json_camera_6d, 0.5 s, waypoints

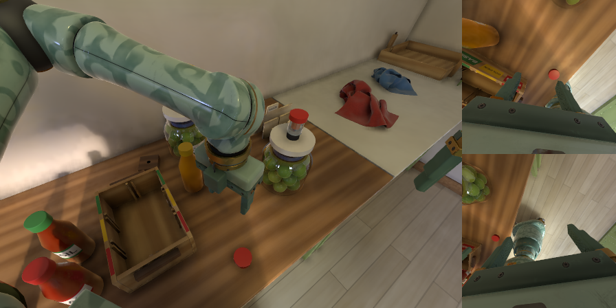R 334 54 274, 0 70 72, 94 25 -24, 110. L -5 86 406, 0 69 72, 80 44 -42, 70. Base. Head 20 46. Camera 512, 0 -70 -72
{"right": {"position": [0.334, 0.054, 0.274], "rotation": [0.343, -0.672, 0.656, 0.939, 0.245, -0.239], "gripper": 0.110}, "left": {"position": [-0.005, 0.086, 0.406], "rotation": [0.604, -0.574, 0.552, 0.797, 0.439, -0.416], "gripper": 0.070}, "base": [0.000, 0.000, 0.000], "head": [0.350, 0.799]}

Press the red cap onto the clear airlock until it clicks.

{"right": {"position": [0.334, 0.054, 0.274], "rotation": [0.343, -0.673, 0.655, 0.939, 0.246, -0.239], "gripper": 0.110}, "left": {"position": [0.027, 0.188, 0.417], "rotation": [0.605, -0.572, 0.554, 0.796, 0.432, -0.424], "gripper": 0.070}, "base": [0.000, 0.000, -0.001], "head": [0.350, 0.799]}
